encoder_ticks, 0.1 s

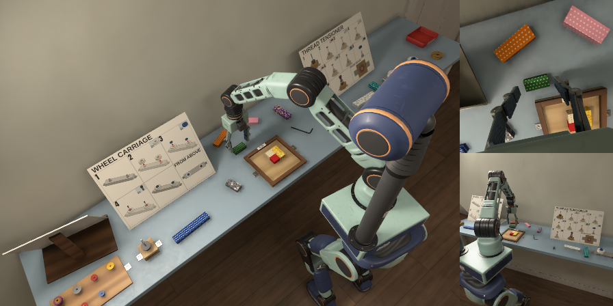R joints -31 46 -4 81 3 52 13, 544 273 50, 0 0 -100, 21 -98 0, 82. Torso joints 336. Base. Camera -335 613 1217, 58 -19 -79, -44 -89 -10
1701,2574,2004,2974,2087,2645,2200,82,336,0,0,2048

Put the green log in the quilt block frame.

1702,2589,2005,2978,2088,2624,2199,82,336,0,0,2048
